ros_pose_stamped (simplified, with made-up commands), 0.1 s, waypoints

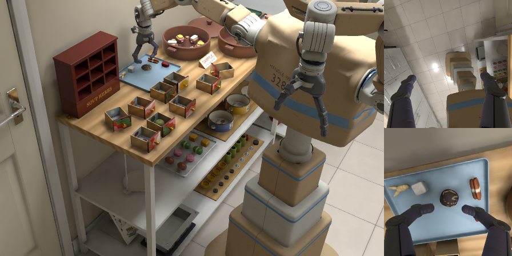R 90 -790 50, 0 0 -100, -100 0 0, 50, tips 0 -33 133, 0 33 134. L 364 186 418, 0 0 -100, 0 -100 0, 126, tips 0 75 146, 0 -74 147. Base. Camera 1266 682 1158, -56 -55 -62, -72 69 4
right_pose: {position: {x: 0.0900, y: -0.7904, z: 0.0497}, orientation: {x: 0.708, y: -0.706, z: -0.001, w: 0.002}}
right_gripper: {position: 0.0502}
right_thumb: {thumb_x: 0.0000, thumb_y: -0.0334, thumb_z: 0.1329}
right_index: {index_x: 0.0000, index_y: 0.0334, index_z: 0.1342}
left_pose: {position: {x: 0.3642, y: 0.1864, z: 0.4181}, orientation: {x: -1.000, y: 0.000, z: 0.001, w: 0.001}}
left_gripper: {position: 0.1261}
left_thumb: {thumb_x: 0.0000, thumb_y: 0.0745, thumb_z: 0.1460}
left_index: {index_x: 0.0000, index_y: -0.0741, index_z: 0.1465}
base: {forward: 0.0000, left: 0.0000, turn_left: 0.000}

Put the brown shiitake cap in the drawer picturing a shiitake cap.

right_pose: {position: {x: 0.0902, y: -0.7899, z: 0.0495}, orientation: {x: 0.753, y: -0.658, z: -0.001, w: 0.002}}
right_gripper: {position: 0.0538}
right_thumb: {thumb_x: 0.0000, thumb_y: -0.0351, thumb_z: 0.1339}
right_index: {index_x: 0.0000, index_y: 0.0356, index_z: 0.1355}
left_pose: {position: {x: 0.3645, y: 0.1859, z: 0.4181}, orientation: {x: -1.000, y: 0.000, z: 0.001, w: 0.000}}
